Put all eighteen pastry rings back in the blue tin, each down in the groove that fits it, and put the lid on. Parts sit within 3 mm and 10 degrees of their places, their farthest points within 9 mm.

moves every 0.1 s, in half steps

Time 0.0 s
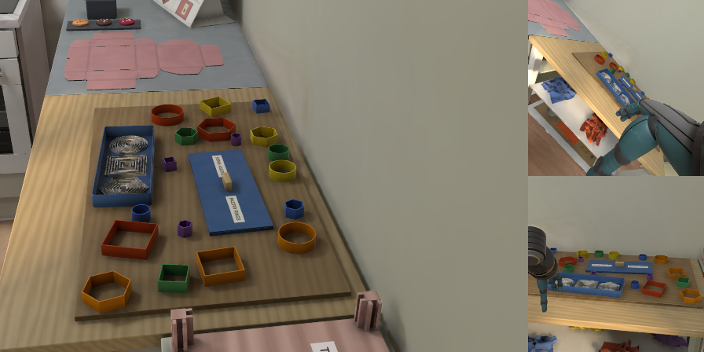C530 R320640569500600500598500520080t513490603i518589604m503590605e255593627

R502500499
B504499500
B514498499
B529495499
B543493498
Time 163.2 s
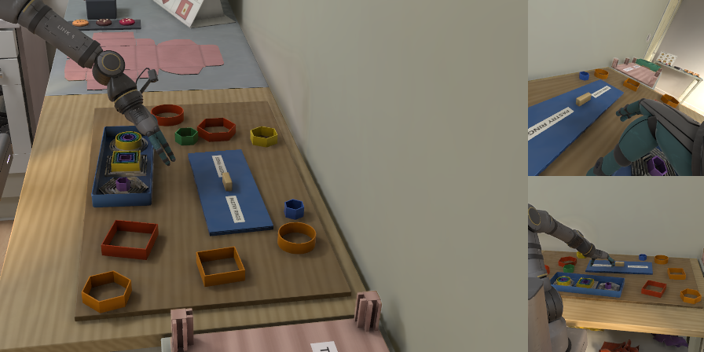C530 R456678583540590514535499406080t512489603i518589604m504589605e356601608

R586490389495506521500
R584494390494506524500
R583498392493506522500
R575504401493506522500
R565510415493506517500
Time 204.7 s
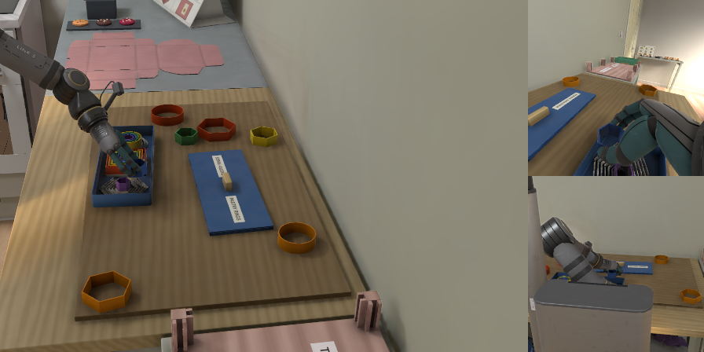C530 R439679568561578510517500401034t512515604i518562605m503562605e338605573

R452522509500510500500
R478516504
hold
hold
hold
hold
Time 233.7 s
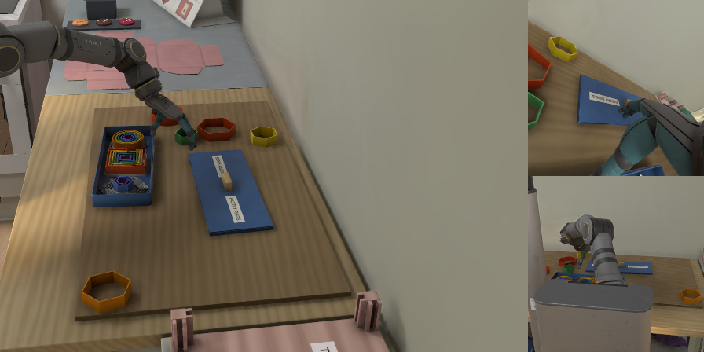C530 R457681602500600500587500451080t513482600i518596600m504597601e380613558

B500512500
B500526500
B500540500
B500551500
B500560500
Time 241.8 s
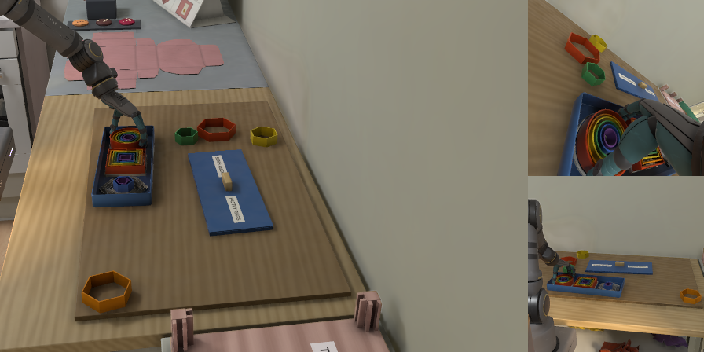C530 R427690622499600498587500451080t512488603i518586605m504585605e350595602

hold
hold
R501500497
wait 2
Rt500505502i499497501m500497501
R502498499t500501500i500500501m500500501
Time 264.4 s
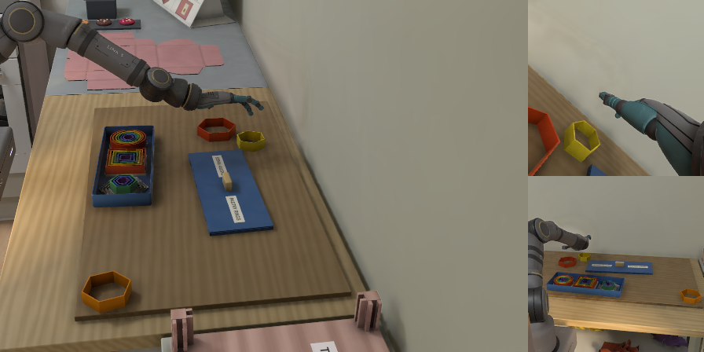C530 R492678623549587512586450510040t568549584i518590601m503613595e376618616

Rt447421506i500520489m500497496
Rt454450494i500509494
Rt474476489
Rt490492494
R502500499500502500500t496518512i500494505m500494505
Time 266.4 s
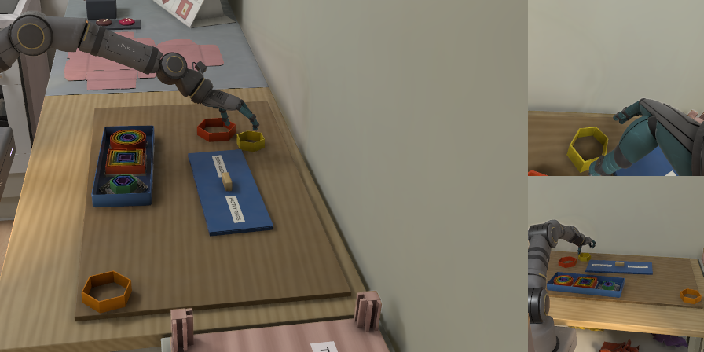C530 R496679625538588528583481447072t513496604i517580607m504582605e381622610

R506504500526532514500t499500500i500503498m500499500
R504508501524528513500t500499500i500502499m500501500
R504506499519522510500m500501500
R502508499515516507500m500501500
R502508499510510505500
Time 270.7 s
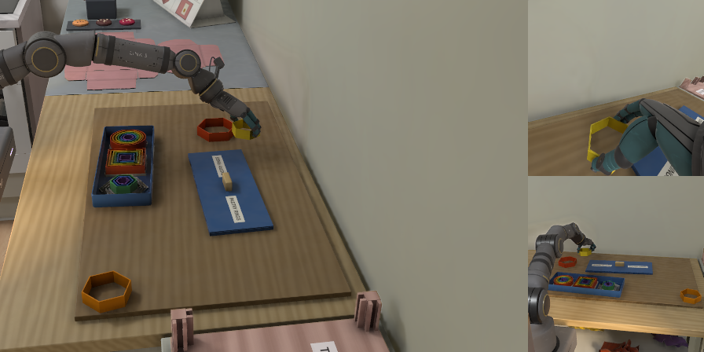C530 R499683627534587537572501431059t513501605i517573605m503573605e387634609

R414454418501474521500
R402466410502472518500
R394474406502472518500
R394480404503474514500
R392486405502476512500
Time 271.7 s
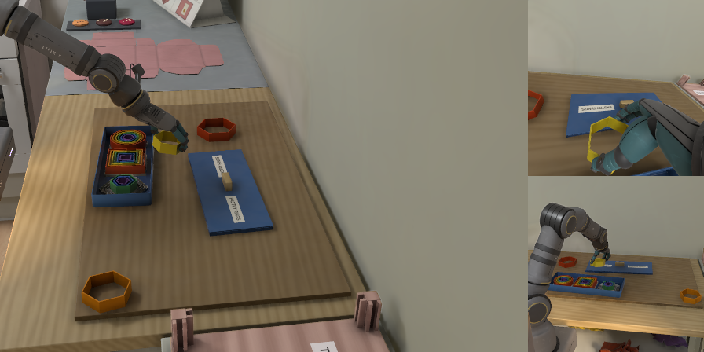C530 R455675589510588546590512457059t513501605i517573605m503573605e357599579

R393516402502490487500
R396522405502492482500
R406528415502496482500
R425530431500498483500
R448528450500498487500
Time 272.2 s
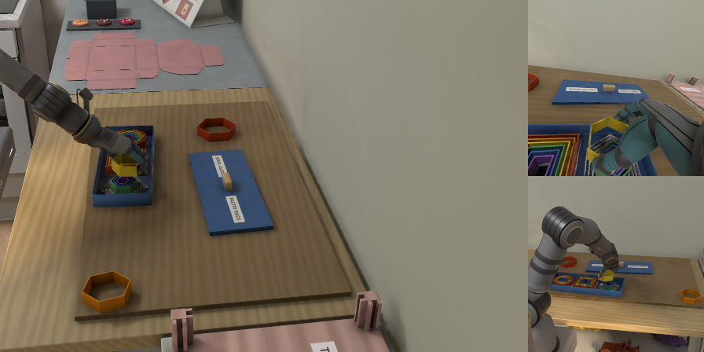C530 R436680572518586547592502461059t513501605i517573605m503573605e339597566

R469522473
R486514486501500496500
hold
hold
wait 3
Rt499511500i500493500m500497500
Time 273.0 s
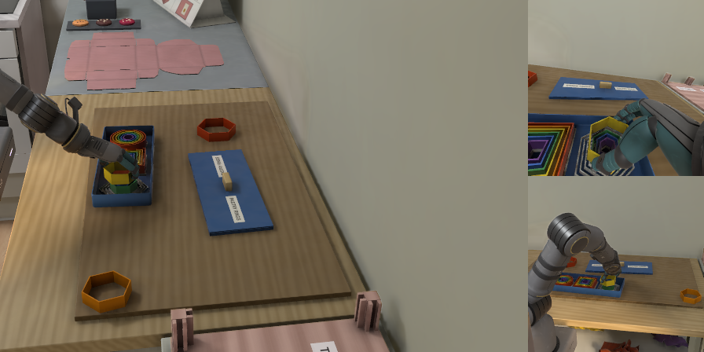C530 R433683569520586547592499461059t513501605i517573605m503573605e334600559

R503498501
hold
hold
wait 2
R503504501
R504508501t502510500i500492500
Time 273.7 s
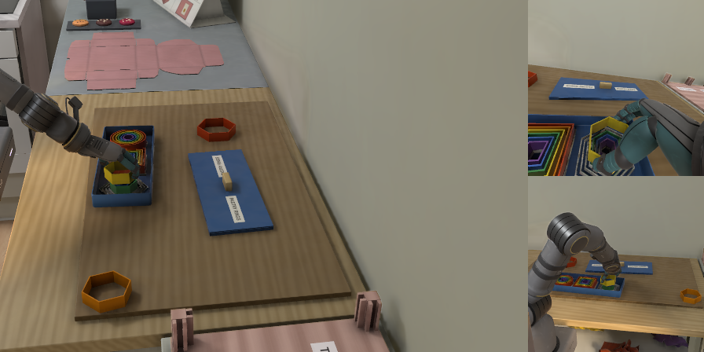C530 R433682569520586547592499461059t512502605i517573605m503574605e334600559

R504512501500502500500
R504512499
R504512501
R502512499
R502514499
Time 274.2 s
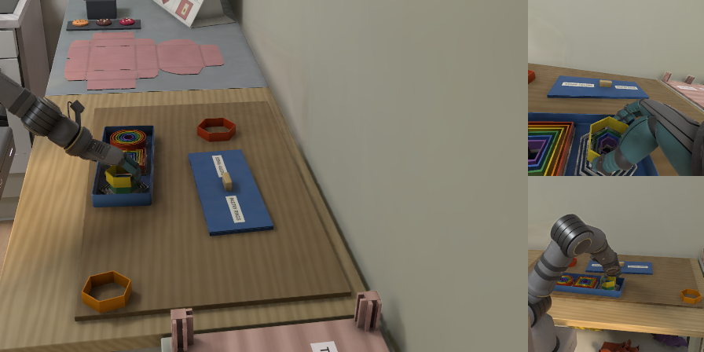C530 R434685569521586547592499461059t513501604i518572605m503573605e335601557

R500514500
R502514499
R503512501
R502512499
R500512500
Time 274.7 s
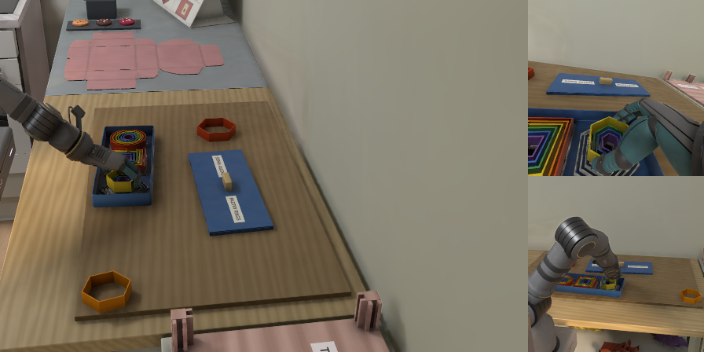C530 R434688569521586547592499461059t513501604i518572605m503573605e336603555

R500514500
R500514500
R500512500
R500512500
hold
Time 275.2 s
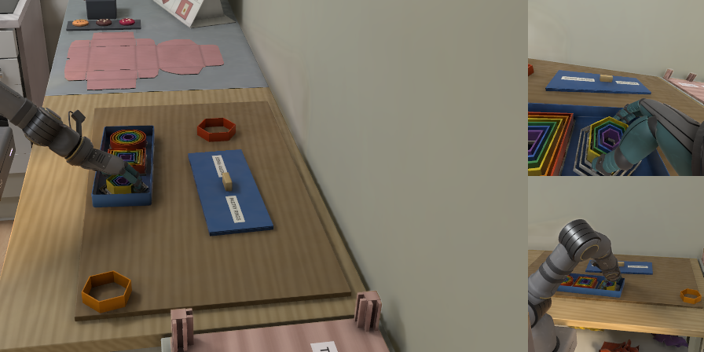C530 R434690569521586547592499461059t513501604i518572605m503573605e337604553

hold
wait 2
Rt500506500i500496500m500499500
R503498501t500501500i500499500m500499500
R503496501t500499500i500501500m500501500
Rt500499500i500502500m500502500
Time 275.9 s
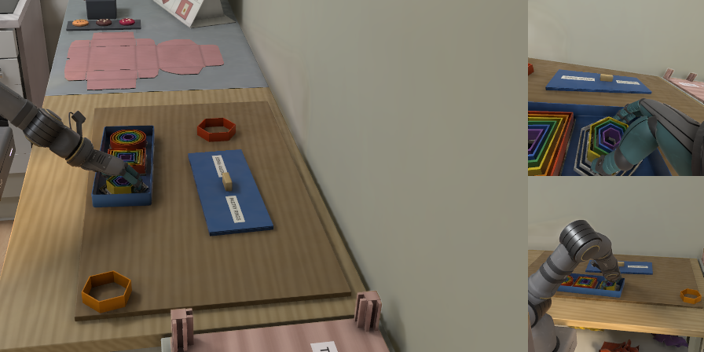C530 R434691569521586547592499461062t513499604i518573605m503574605e337605553

R500496500t500498500i500503500m500503500
R500496500t500498500i500503500m500503500
R500488500t500493500i500510500m500509500
R502480499t500489498i500513499m500513500
R502462495499502503500t500492499m500512500
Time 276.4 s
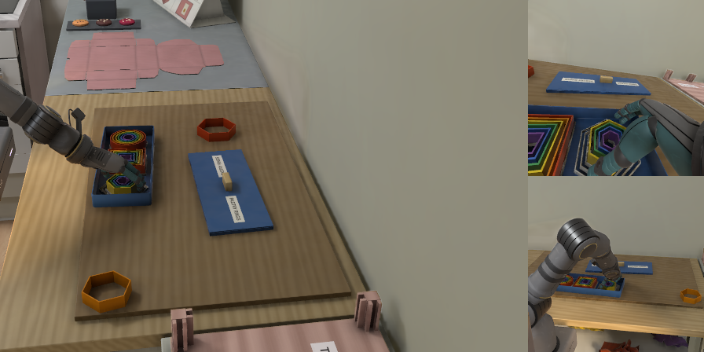C530 R434688569521586547592499461080t513491603i518586605m503585605e337604554

R503450484497504503500i500506499
R505444456494512506500
R509448425491518510500t500501500
R513458393488524513500
R516464378485528516500
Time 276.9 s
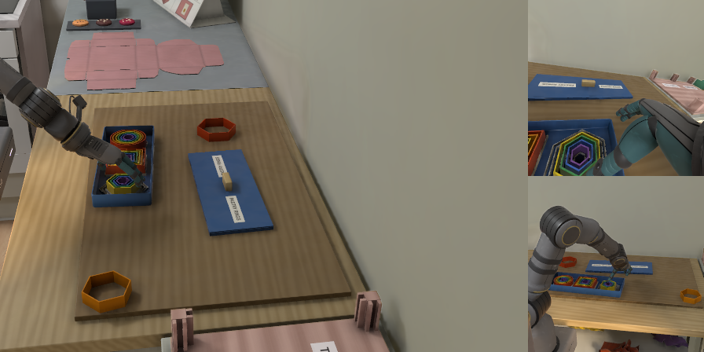C530 R435679556520589540587503451080t513490603i518589604m503590605e337597566

R515472369483532517500
R516478367481532517500
R516486365481532517500
R515492363481532517500
R515496363481534517500
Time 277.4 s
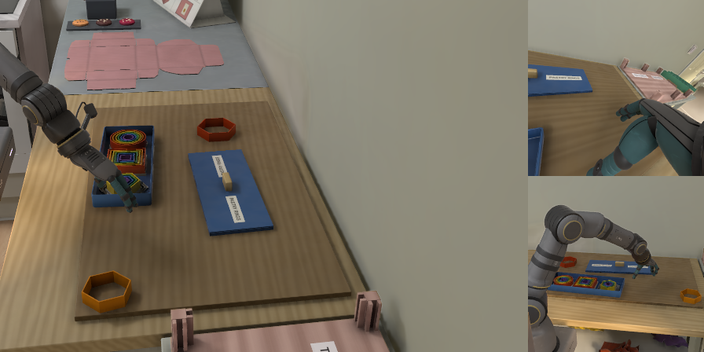C530 R438675528516595525574505433080t513490603i518589604m503590605e347598569

R515500363481534517500
R518504364479532518500
R518506364479532518500
R518510366481532517500
R517516369481532517500
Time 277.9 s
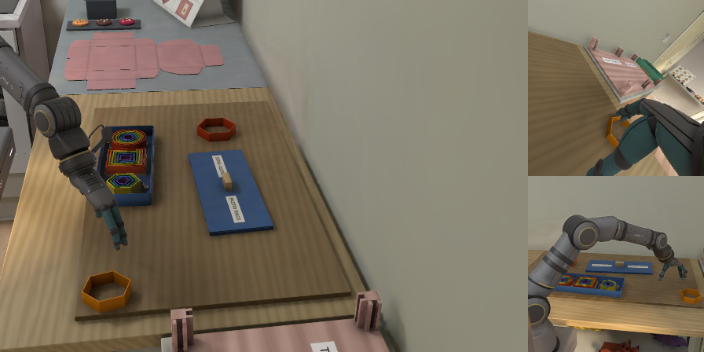C530 R441675500508599509555504417080t512490603i518589604m503590605e360607564

R517522379483528517500
R514526395486524514500
R510528426489518510500
R504528452
R503520478495506504500
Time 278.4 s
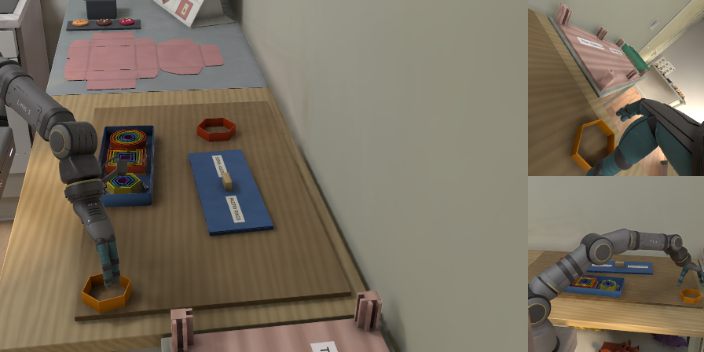C530 R443680482500600501543501410080t513490603i518589604m503590605e371623556

hold
hold
hold
hold
R500508500
R500518500
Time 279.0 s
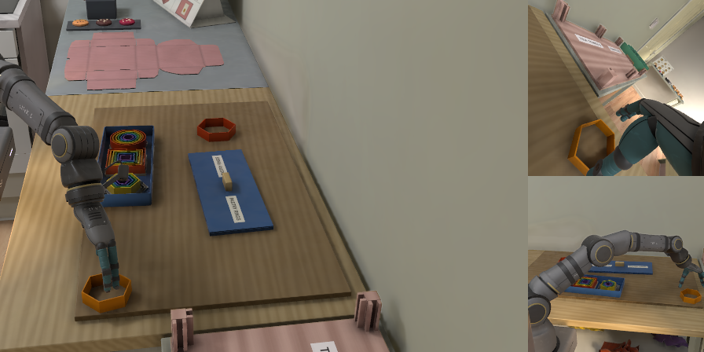C530 R443681481500600500542500409080t513490603i518589604m503590605e372625556

R500530500
R500538500
R501538502
R500534500
R501528502
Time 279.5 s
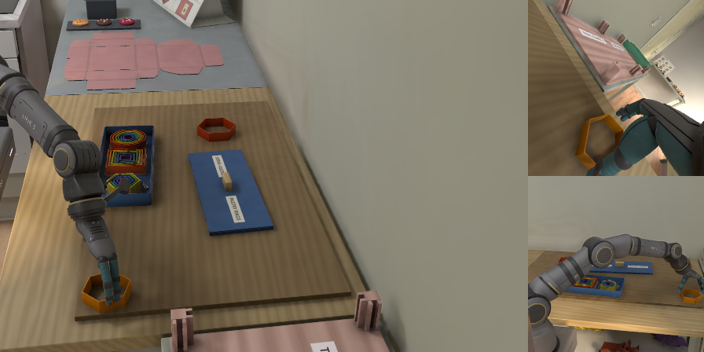C530 R443689481500600500542500409080t513490603i518589604m503590605e373627556

R500524500
R500516500
R500508500
hold
hold
Rt500507501i500498500m500497500
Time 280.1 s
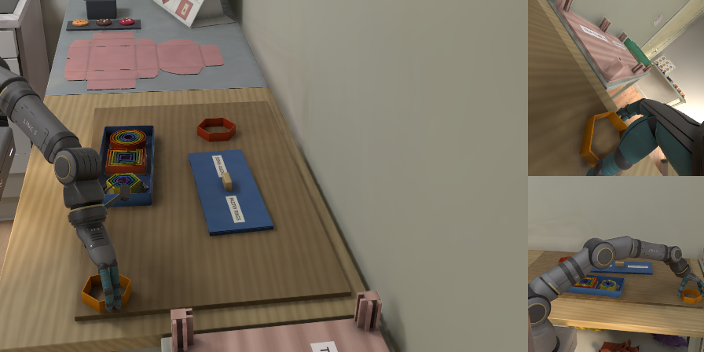C530 R443691481500600500542500409080t513490603i518589604m503590605e373628556

Rt500510501i500496501m500495500
Rt500510501m500495500
Rt500508501i500496501m500495500
Rt500507500i500493500m500495500
Rt500504501i500497501m500499501
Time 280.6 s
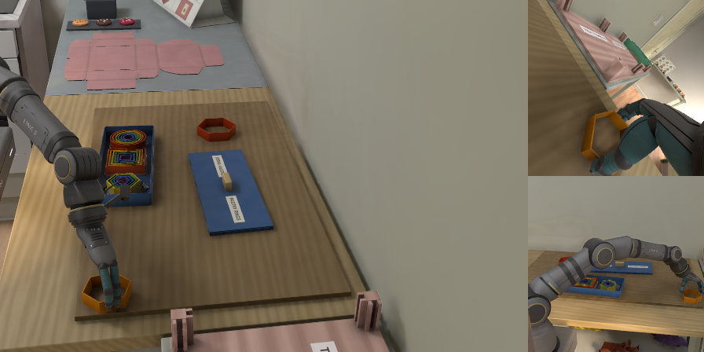C530 R443691481500600500542500409072t513499604i518584605m503584605e373628556

Rt500508501i500496501m500498501
Rt500513501i500494502m500497501
Rt500514501i500492502m500495500
R500488500
R501476502
R501458504t501513500e487484498
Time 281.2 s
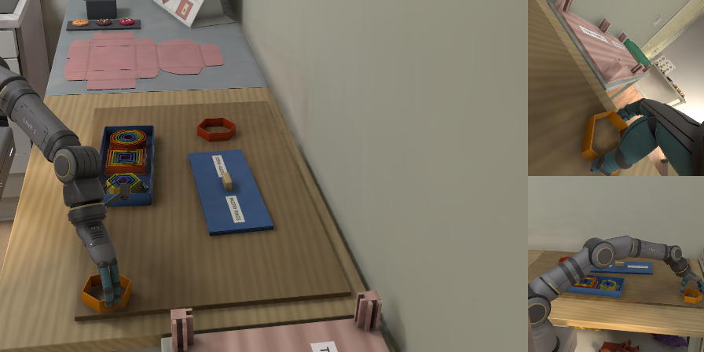C530 R443690481500600500542500409071t512500605i518584606m503584605e373627556

R500446511500498500500e484474502
R496444536500492500500e476448517
R492446568500484500500e467422539
R488458604500474500500e459406557
R487466625500470500500
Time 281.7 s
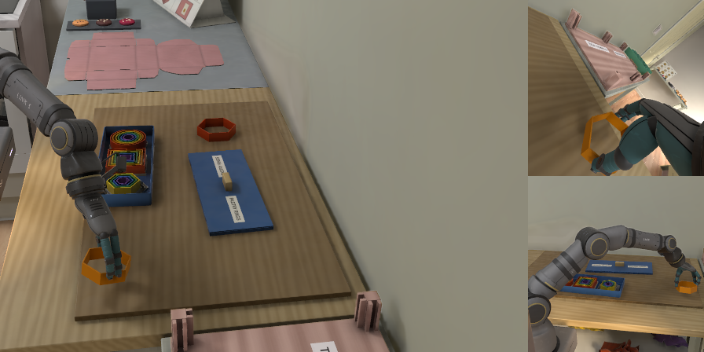C530 R443681487500600500547500412071t513501604i518584605m503584605e368616560

R485476637500468500500
R484482639502466499500
R484488641503466501500
R484492641501466502500
R484496641501466502500
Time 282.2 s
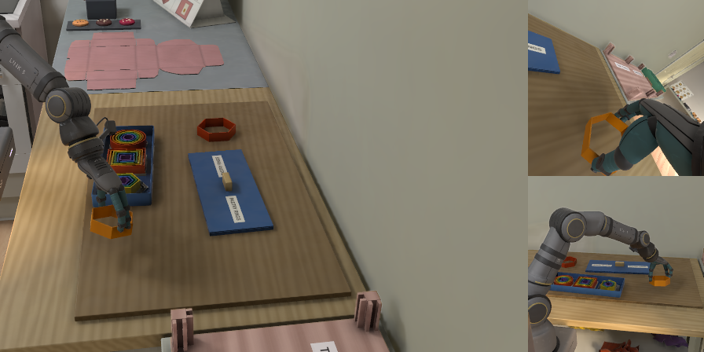C530 R439676518500600499568499426071t513501604i518584606m503585605e357601574

R484500641501466502500
R486502641503466501500
R486504641501466502500
R486508641500466500500
R486512639500468500500
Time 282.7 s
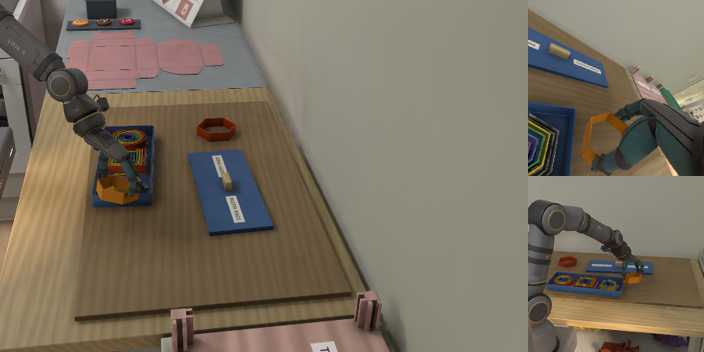C530 R436676547500600499584499445071t513501604i518584606m503585605e347594584

R485518626503470501500
R488522610503474501500
R492526579501480502500
R496526554500486500500
R499518528
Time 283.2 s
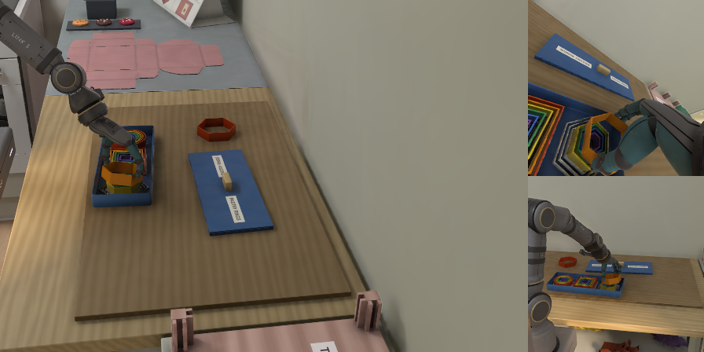C530 R434681568500600499592500460071t513501604i518584606m503585605e343592589

hold
hold
hold
hold
hold
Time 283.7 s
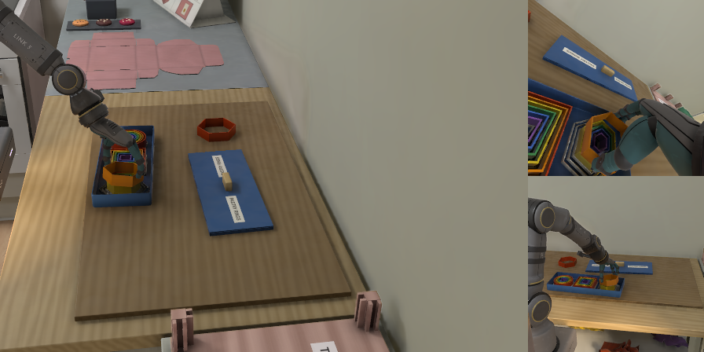C530 R434682570500600499592500462071t513501604i518584606m503585605e344592589

R502500489
R506498475
R508494451503500497500
R512490428507500495500
R515484404509500490500
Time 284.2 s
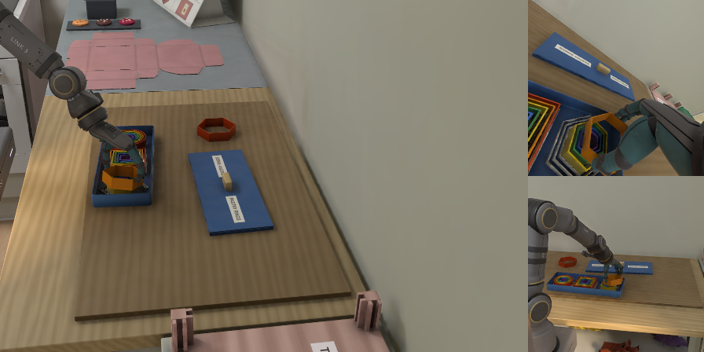C530 R435681564501600501592499462071t513501604i518584606m503585605e345593587

R519480387512500487500
R517488388514500485500
R515498399514500485500e500522415
R509512431511500488500
R507520459
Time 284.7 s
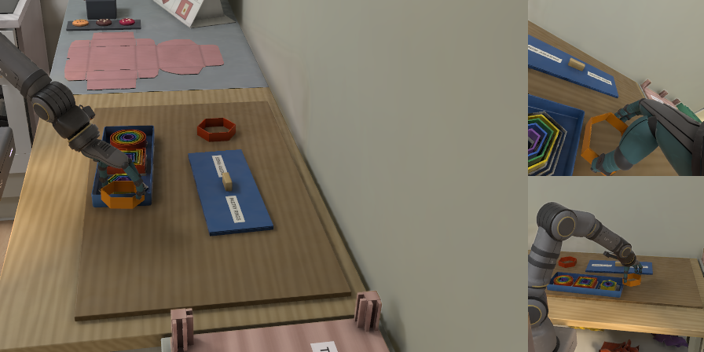C530 R438680543510599510592495461071t513501604i518584606m503585605e346596572

R503518484
hold
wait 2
R500500500
hold
R500502500
